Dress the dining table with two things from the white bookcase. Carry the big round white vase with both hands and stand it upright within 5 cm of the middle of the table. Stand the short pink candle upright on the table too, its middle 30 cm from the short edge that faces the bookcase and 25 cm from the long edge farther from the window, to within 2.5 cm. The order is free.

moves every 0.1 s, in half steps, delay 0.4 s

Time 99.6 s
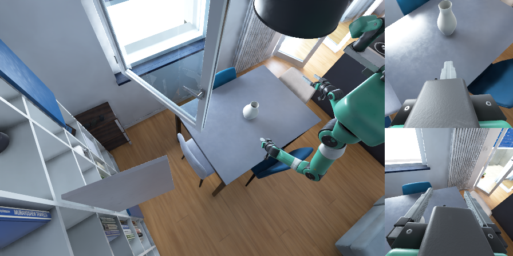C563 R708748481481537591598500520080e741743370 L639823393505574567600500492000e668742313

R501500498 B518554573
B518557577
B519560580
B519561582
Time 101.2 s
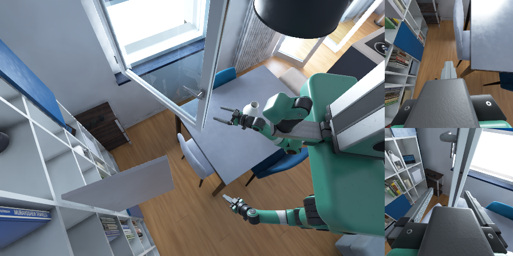C563 R545748401421537549553500585080e649743350 L561823291455574550574500567000e639742258

B504500507
B510494515
B519489529
B529485542
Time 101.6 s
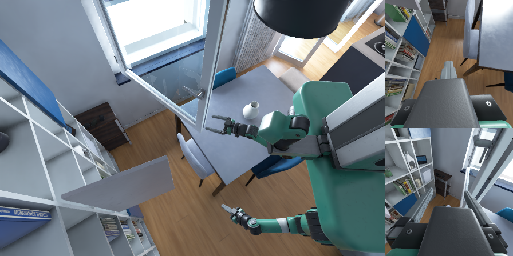C563 R533748387417537543546500589080e640743343 L558822278451574546568500573000e639742251

B537481554
B543478563
B547476570
B551476574
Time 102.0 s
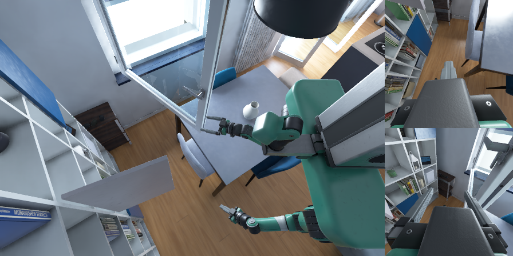C563 R523748386415537537540500592080e634743346 L555823278448574543564500577000e637742254

B553475577
B552475577
L500500500 B550475574
B546477568
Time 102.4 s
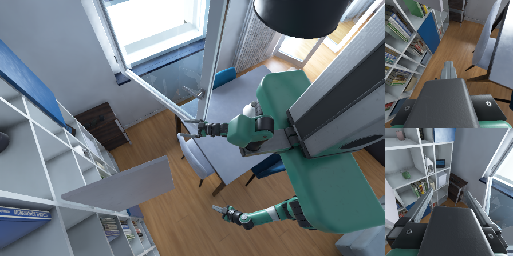C563 R490748376409537521522500598080e608743358 L541822277441574532548500588000e628742268

B541480561
B535483551
B527486540
B518490528
